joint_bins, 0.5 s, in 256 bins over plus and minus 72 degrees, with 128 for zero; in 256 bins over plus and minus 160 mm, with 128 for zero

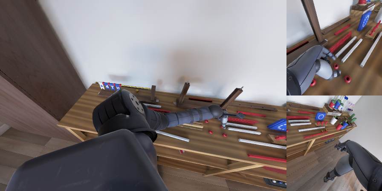R joints 72 48 -49 121 -121 103 -124, 511 -201 1177, 0 0 -100, 100 0 0, 96, tips 15 -12 123, 21 106 124, 4 106 125, -13 107 122, -28 104 102. L joints 31 13 -18 75 14 -54 56, 701 178 891, 27 -47 -84, -87 -50 0, 22, tips 15 -21 124, 15 -72 125, 6 -44 74, -10 -40 66, -21 -39 59. Torso joints 775. Base. Head 70 46. Camera 78 76 1487, 24 65 -72, 94 -34 0

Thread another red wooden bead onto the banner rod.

128 128 128 128 128 128 128 255 128 128 128 128 128 128 128 128 128 128 128 128 128 128 128 128 127 128 120 128 135 126 59 128 128 128 128 128 128 128 128 128 128 128 128 128 128 128 128 128 128 128 128 128
